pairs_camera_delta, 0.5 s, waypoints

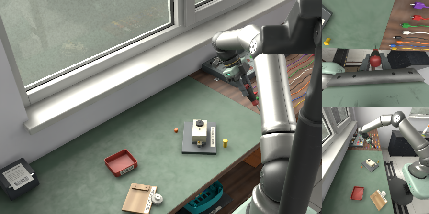R 342 -64 1519, 49 84 23, 60 -52 61, 29. Base. Camera 1026, -6 -79 -61

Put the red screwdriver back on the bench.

position x=-31 y=+32 z=+58 rotation rx=+0.4 ry=-0.6 rz=+0.6 grip=-4
